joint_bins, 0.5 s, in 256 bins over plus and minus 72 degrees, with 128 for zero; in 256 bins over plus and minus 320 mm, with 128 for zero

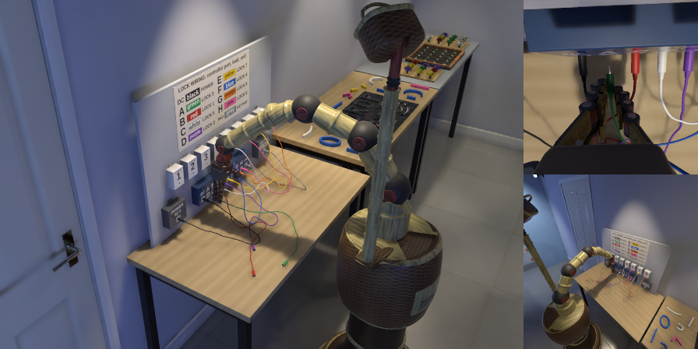R joints -23 36 26 68 -2 41 8, 713 287 109, 15 4 -99, 28 -96 0, 11. Torso joints 240. Base. Camera -832 1452 1453, 62 -57 -54, -67 -74 1

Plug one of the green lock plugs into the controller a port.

128 131 127 125 128 130 128 0 128 128 128 128
